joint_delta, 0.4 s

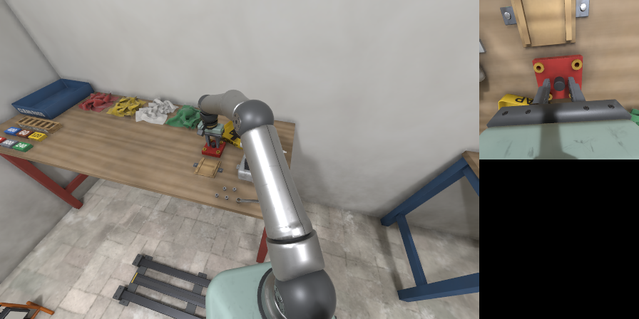R joints -5 57 16 63 -15 62 46, 692 150 38, 1 0 -100, 42 91 0, 36. Torso joints 470. Head -10 48. Camera 10 137 679, 65 -11 -75, -17 -99 0

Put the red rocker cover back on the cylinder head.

R500503501493502508498464 E499500
